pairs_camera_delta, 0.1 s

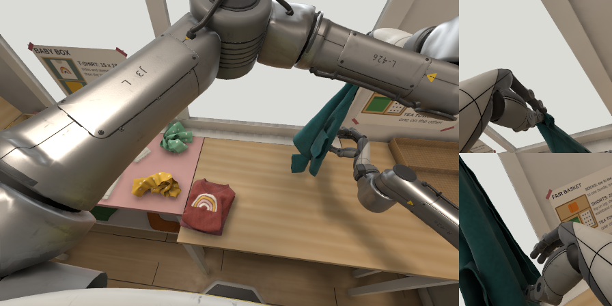R 364 -52 706, -52 -40 75, 71 -69 13, 47, tips 13 19 134, 25 82 135, 7 82 135, -11 83 131. L 327 -197 501, -6 28 96, 15 95 -27, 0, tips 19 -52 133, 28 -60 137, 3 -49 133, -11 -49 131. Base. Head 9 52. Camera 1605, 0 -62 -79

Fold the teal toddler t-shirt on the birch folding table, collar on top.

R: position x=+1 y=-2 z=+2 grip=+1 thumb thumb_x=+0 thumb_y=+0 thumb_z=+0 index index_x=+0 index_y=+0 index_z=+0 middle middle_x=+0 middle_y=+0 middle_z=+0 ring ring_x=+0 ring_y=+0 ring_z=+0 | L: position x=+0 y=+0 z=+0 thumb thumb_x=+5 thumb_y=-38 thumb_z=-24 index index_x=-10 index_y=+32 index_z=-15 middle middle_x=+3 middle_y=+8 middle_z=-5 ring ring_x=+0 ring_y=-2 ring_z=+1 | base forward=+0 left=+0 turn_left=+0.0
